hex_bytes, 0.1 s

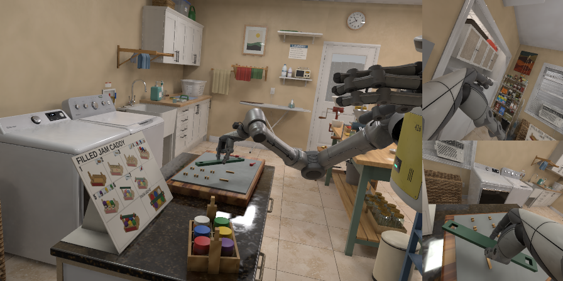R 77 386 1293, -23 97 -13, -54 -2 84, 11, tips 15 31 134, 17 67 135, 7 48 67, -11 46 60. L 220 30 467, -76 34 56, 65 40 64, 104, tips 9 10 133, 25 -112 135, 6 -113 135, -11 -113 131. Base. Camera 1465, 2 23 97, 100 -9 0

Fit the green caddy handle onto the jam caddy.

8CE71981981F7FF74FFFF8008008008008008008008008008008008007FD7FD7FF800800800000800800800800800800800800800800800800800800800
